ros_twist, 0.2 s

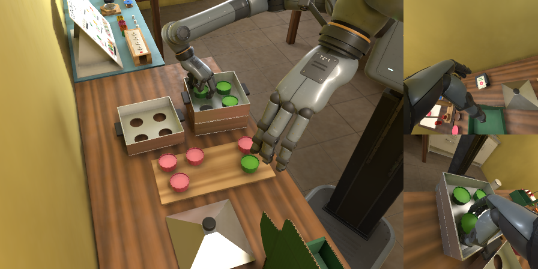R 294 -587 90, 2 -7 -100, -24 97 -8, 57, tips 16 10 123, 27 83 125, 6 83 125, -13 42 57. L 602 -79 471, 0 0 -100, -100 0 0, 96, tips 17 13 122, 29 -106 123, 6 -107 125, -18 -107 121. Base. Camera 948 88 840, -48 -49 -72, -72 70 0

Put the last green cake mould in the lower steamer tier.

right_twist: {linear: {x: 0.000, y: 0.000, z: 0.000}, angular: {x: 0.00, y: 0.00, z: 0.00}}
right_gripper: {position: 0.063}
right_thumb: {thumb_x: 0.000, thumb_y: 0.000, thumb_z: 0.000}
right_index: {index_x: 0.000, index_y: 0.000, index_z: 0.000}
right_middle: {middle_x: 0.000, middle_y: 0.000, middle_z: 0.000}
right_ring: {ring_x: 0.000, ring_y: -0.006, ring_z: 0.021}
left_twist: {linear: {x: 0.000, y: 0.000, z: 0.000}, angular: {x: 0.00, y: 0.00, z: 0.00}}
left_gripper: {position: 0.096}
left_thumb: {thumb_x: 0.000, thumb_y: 0.000, thumb_z: 0.000}
left_index: {index_x: 0.000, index_y: 0.000, index_z: 0.000}
left_middle: {middle_x: 0.000, middle_y: 0.000, middle_z: 0.000}
left_ring: {ring_x: 0.000, ring_y: 0.000, ring_z: 0.000}
cmd_vel: {linear: {x: 0.000, y: 0.000}, angular: {z: 0.00}}
